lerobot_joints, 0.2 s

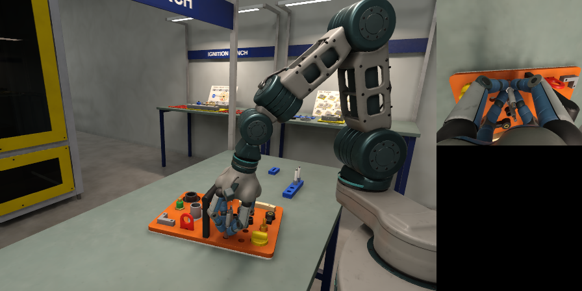R joints 47 -87 6 136 6 27 66, 434 59 52, 20 5 -98, 86 -49 15, 12, tips 0 -15 157, 17 0 157, 0 16 157, -14 0 157. Torso joints 591. Base. Camera 131 551 413, 55 -80 -26, -82 -57 1
{"j1.pos": 47.2, "j2.pos": -87.3, "j3.pos": 5.7, "j4.pos": 135.9, "j5.pos": 5.7, "j6.pos": 27.3, "j7.pos": 66.4, "grip.pos": 7, "thumb_x.pos": 0.0, "thumb_y.pos": -14.8, "thumb_z.pos": 157.1, "index_x.pos": 16.8, "index_y.pos": 0.0, "index_z.pos": 156.6, "middle_x.pos": 0.0, "middle_y.pos": 15.9, "middle_z.pos": 156.9, "ring_x.pos": -14.2, "ring_y.pos": 0.0, "ring_z.pos": 157.3, "t1.pos": 591.2, "forward.pos": 0.0, "left.pos": 0.0, "turn_left.pos": 0.0}

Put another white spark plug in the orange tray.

{"j1.pos": 47.2, "j2.pos": -87.3, "j3.pos": 6.6, "j4.pos": 136.3, "j5.pos": 5.7, "j6.pos": 26.1, "j7.pos": 66.5, "grip.pos": 0, "thumb_x.pos": 0.0, "thumb_y.pos": -5.4, "thumb_z.pos": 152.6, "index_x.pos": 3.3, "index_y.pos": 0.0, "index_z.pos": 149.4, "middle_x.pos": -1.0, "middle_y.pos": 0.8, "middle_z.pos": 148.9, "ring_x.pos": 1.9, "ring_y.pos": 0.0, "ring_z.pos": 148.3, "t1.pos": 591.2, "forward.pos": 0.0, "left.pos": 0.0, "turn_left.pos": 0.0}
